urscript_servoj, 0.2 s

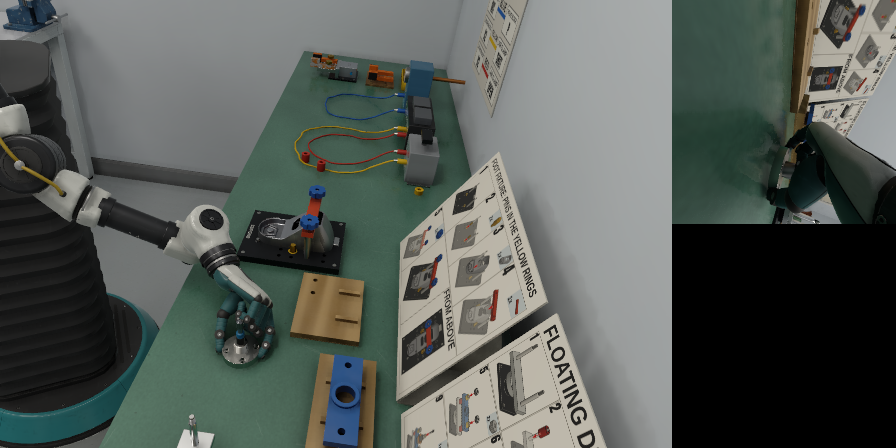R joints 14 27 46 -45 -50 34, 386 -650 830, -41 -71 -57, 87 -50 0, 37, tips 14 11 124, 13 82 125, 6 44 64, -10 41 57, -21 40 52. Torso joints 442. Base. Camera 247 -1192 1511, 38 71 -59, 91 -40 10
servoj([0.2492, 0.4761, 0.7963, -0.7895, -0.8759, 0.5963])
rq_move(158)
set_thumb([0.014, 0.011, 0.124])
set_index([0.013, 0.082, 0.125])
set_middle([0.006, 0.044, 0.064])
set_ring([-0.010, 0.041, 0.057])
set_little([-0.021, 0.040, 0.052])
set_torso([0.442])
set_base([0.000, 0.000, 0.0000])

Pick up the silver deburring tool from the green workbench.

servoj([0.2443, 0.4787, 0.8124, -0.7812, -0.8839, 0.5878])
rq_move(198)
set_thumb([0.017, 0.049, 0.115])
set_index([0.019, 0.045, 0.115])
set_middle([0.006, 0.045, 0.063])
set_ring([-0.011, 0.042, 0.056])
set_little([-0.021, 0.041, 0.051])
set_base([0.000, 0.000, 0.0003])
